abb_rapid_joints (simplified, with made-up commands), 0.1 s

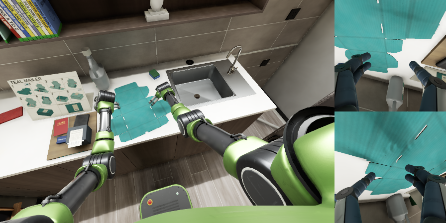R joints -7 39 37 -12 -39 -112, 765 -97 967, 19 47 -86, -73 65 19, 66, tips 0 -42 145, 12 41 146, -12 41 146. L joints -5 26 70 -35 -82 -70, 717 208 1030, 42 -12 -90, -5 99 -16, 85, tips 0 52 146, 12 -50 147, -12 -50 147. Torso joints 818. Base. Camera 105 -24 1810, 53 -14 -84, -26 -97 0
T_ROB_R: MoveAbsJ [-6.7,39.0,37.4,-12.1,-38.9,-111.9], v10, fine, tool0;
T_ROB_R: g_MoveTo 65.5;
T_ROB_R: Set_thumb [0.0,-41.9,145.4];
T_ROB_R: Set_index [11.5,40.7,146.4];
T_ROB_R: Set_middle [-11.5,40.7,146.4];
T_ROB_L: MoveAbsJ [-5.5,26.4,70.3,-34.8,-81.9,-70.2], v10, fine, tool0;
T_ROB_L: g_MoveTo 85.2;
T_ROB_L: Set_thumb [0.0,51.9,145.8];
T_ROB_L: Set_index [11.5,-50.5,146.8];
T_ROB_L: Set_middle [-11.5,-50.5,146.8];
Set_torso [817.6];
Set_base [0.0,0.0,0.0];

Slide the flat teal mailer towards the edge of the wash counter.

T_ROB_R: MoveAbsJ [-6.9,38.9,37.8,-12.5,-39.2,-111.5], v150, fine, tool0;
T_ROB_R: g_MoveTo 66.1;
T_ROB_R: Set_thumb [0.0,-42.2,145.4];
T_ROB_R: Set_index [11.5,41.8,146.4];
T_ROB_R: Set_middle [-11.5,41.8,146.4];
T_ROB_L: MoveAbsJ [-5.2,26.3,70.5,-34.6,-81.7,-70.4], v150, fine, tool0;
T_ROB_L: g_MoveTo 85.7;
T_ROB_L: Set_thumb [0.0,52.2,146.1];
T_ROB_L: Set_index [11.5,-50.8,146.8];
T_ROB_L: Set_middle [-11.5,-50.8,146.8];
Set_base [3.2,-20.3,0.0];
